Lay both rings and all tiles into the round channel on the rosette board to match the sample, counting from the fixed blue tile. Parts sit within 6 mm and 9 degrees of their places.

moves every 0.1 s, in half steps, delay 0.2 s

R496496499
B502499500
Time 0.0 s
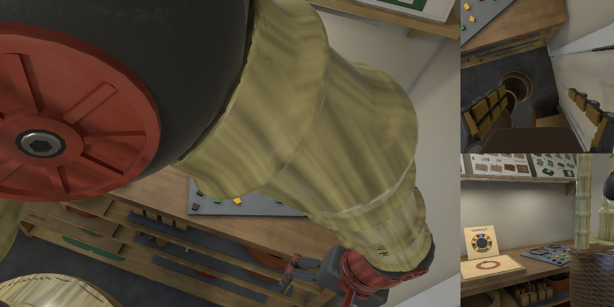C550 R561653293500600499587500452132e489509275

B509496500
B517493500
B525490499
B531487499
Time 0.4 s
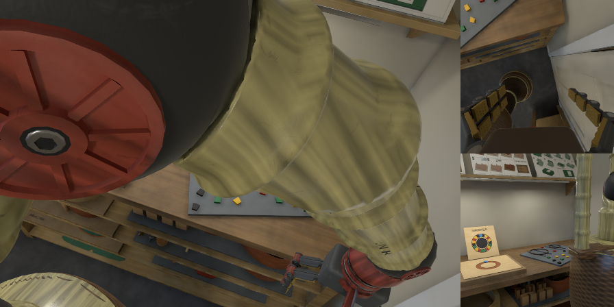C550 R563652293500600500587500451132e490509276

B536485499
B538484499
B537484499
B535485500
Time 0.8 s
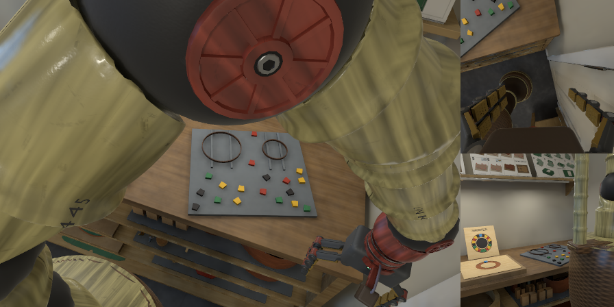C550 R576653303500600499587500451132e501510284

B531487500
B524490500
B516493500
hold
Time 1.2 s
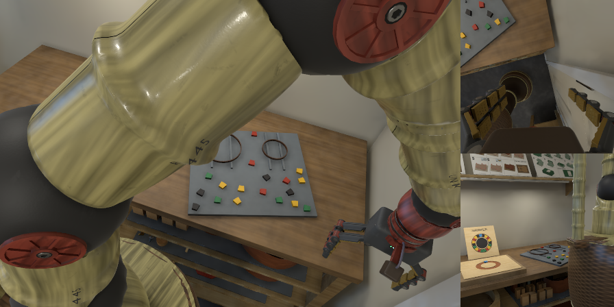C550 R587653312499600499587500451132e513509293

hold
hold
R497496501500500500471
hold
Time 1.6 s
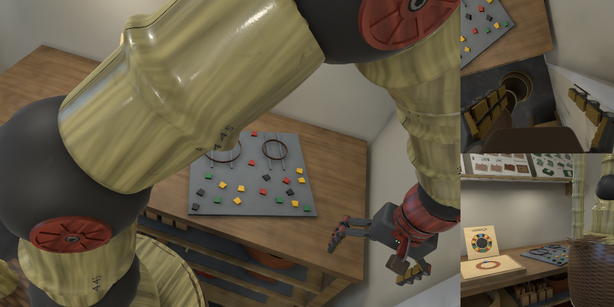C550 R589653313500600499587500451132e516509296

hold
hold
hold
hold
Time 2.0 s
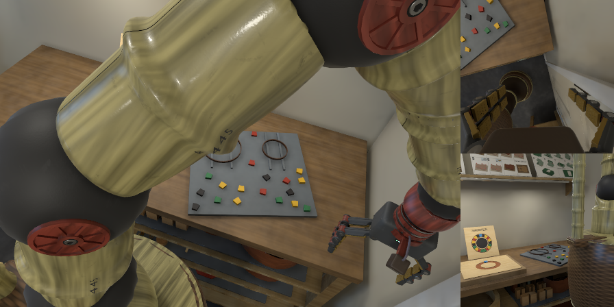C550 R590653314499600499587500451129e517510296

R494496498
hold
hold
hold
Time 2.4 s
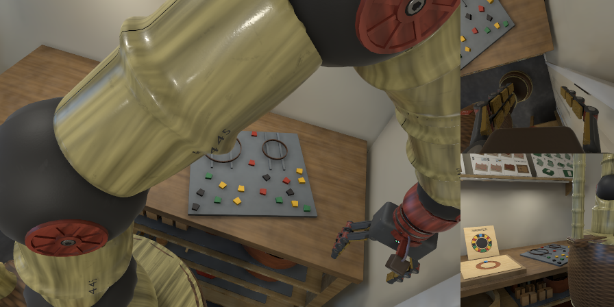C550 R589653314499600499587500451103e517509296

R493500506
R483506521500498500500
R470514544500496500500
R455526573501494498500
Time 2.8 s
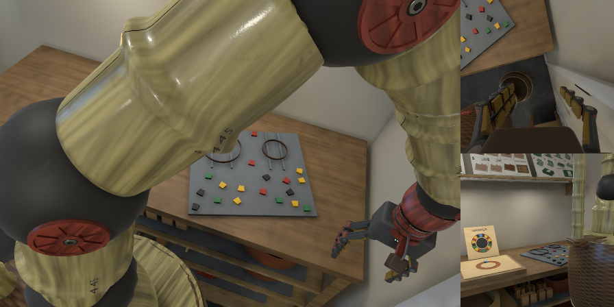C550 R588654316499600499588500452103e517510297

R443534598501492498500
R434540610500490500500
R430544614502490501500
R429544616502490501500
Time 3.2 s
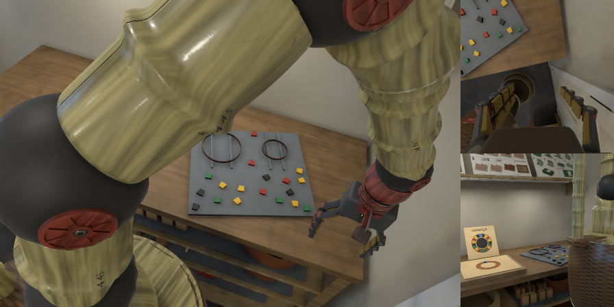C550 R579660332500600499590499456103e516511303

R430544614502490501500
R431544617504490501500
R429544616504490501500
R429544616504490500500
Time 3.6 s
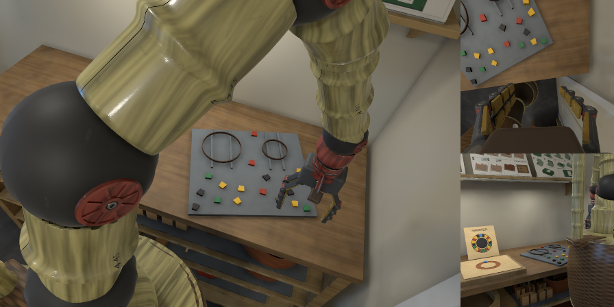C550 R565670356500600498593499462103e515515318

R429544616504490501500
R429544616504490501500
R431544617504490501500
R431544617504490501500
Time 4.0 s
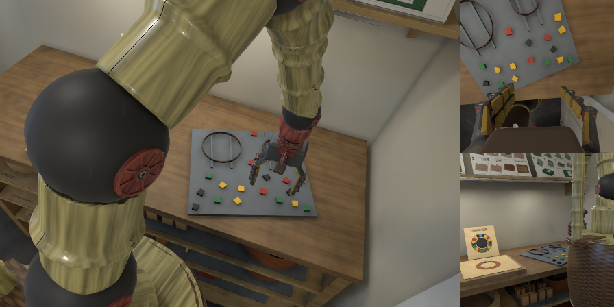C550 R550680381500600499595499469103e512522334

R431544617502490501500
R432544615502490501500
R432544615504490500500
R432542613504490500500
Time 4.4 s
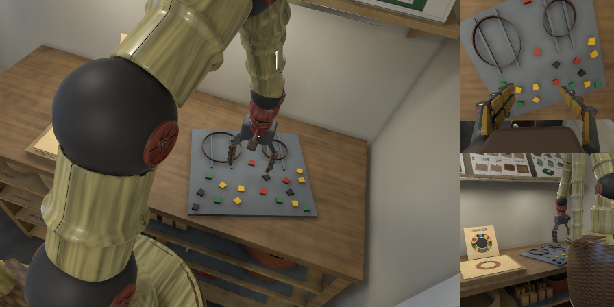C550 R534691409500600498597499476103e505536356

R437540607504490501500
R446536595504492501500
R457530578504494501500
R467518558504494501500
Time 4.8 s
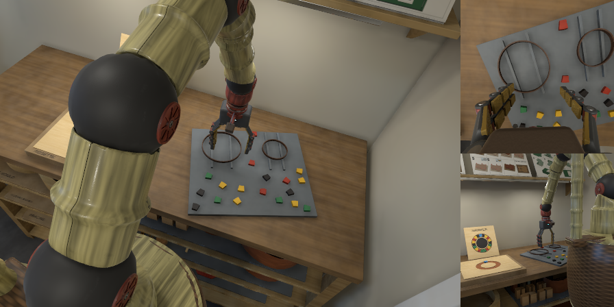C550 R520701431501600499598499483103e498548370

R480510535
R492504516
R497498507
hold
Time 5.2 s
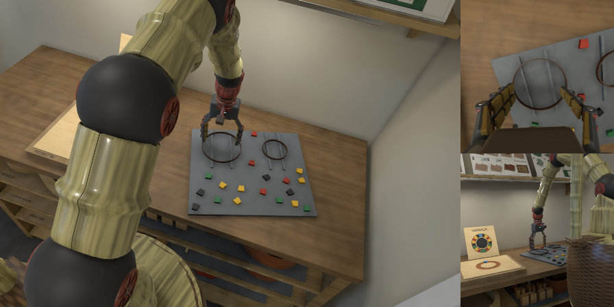C550 R515704441500600500599500485103e495554375

hold
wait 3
R502494494
hold
hold
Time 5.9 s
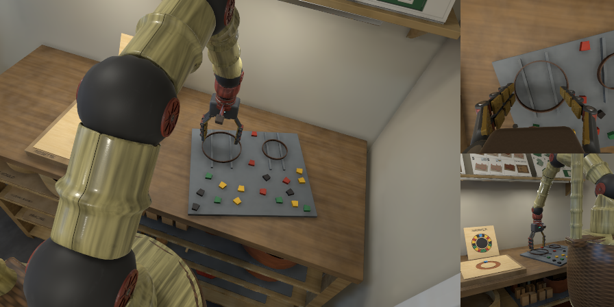C550 R515704441500600500599500485103e495554375

hold
R507502494
R510506491500498500500
R511516489
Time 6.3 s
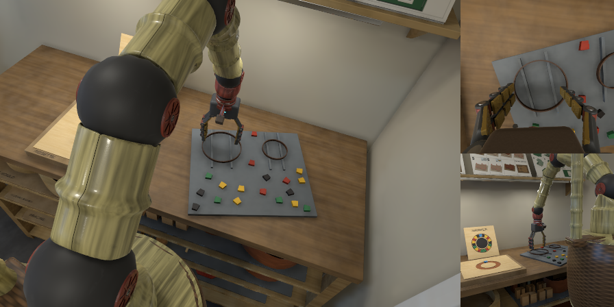C550 R516704441500600500599500485103e495554375

R510520491
R507524492
R504522495
R501520496
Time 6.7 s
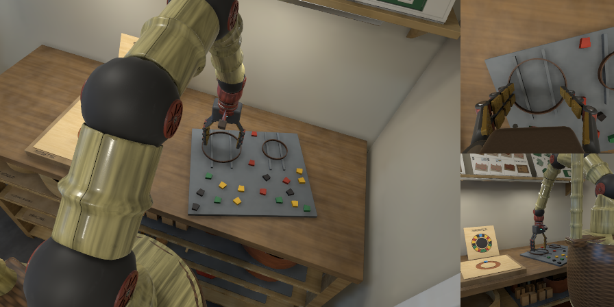C550 R517708439500600500599500486103e496556375

R501512498
R501504498
hold
hold
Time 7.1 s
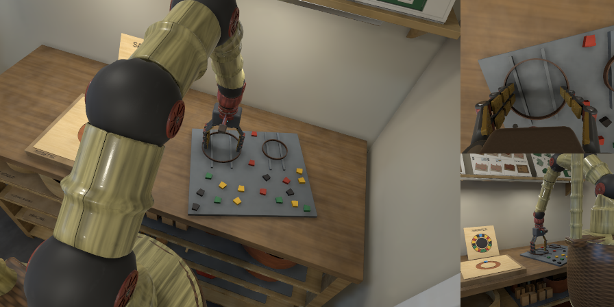C550 R518712440500600500599500486103e497560377

hold
R501496496500500500512
hold
hold
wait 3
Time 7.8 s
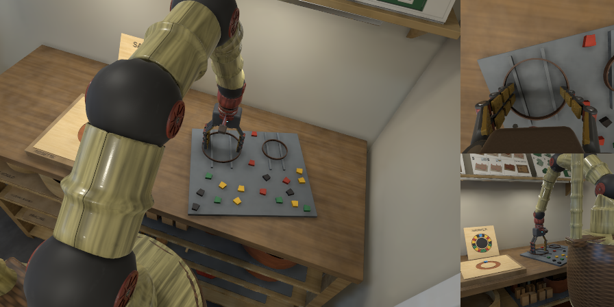C550 R518712439500600500599500486103e497560377

hold
hold
hold
hold
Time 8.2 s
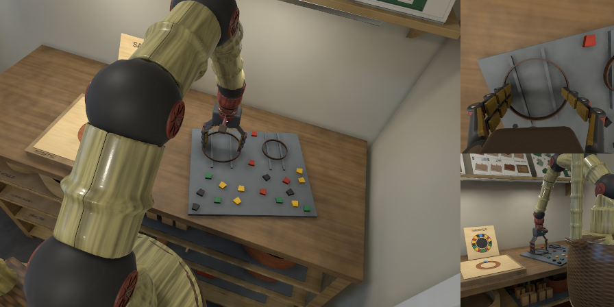C550 R518712439500600500599500486114e497560377

R499484497
R499472497
R499458497
R495452496
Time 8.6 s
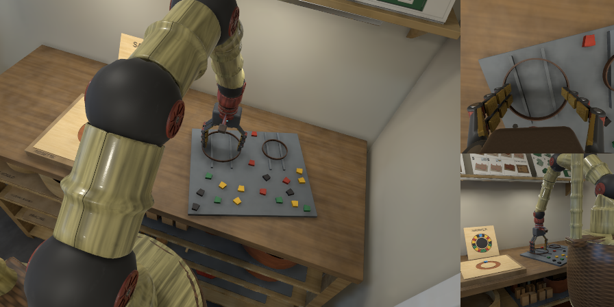C550 R517710439500600500599500486114e497558376

R479454498
R455466500500502500500
R419482503500504500500
R389492504500506500500
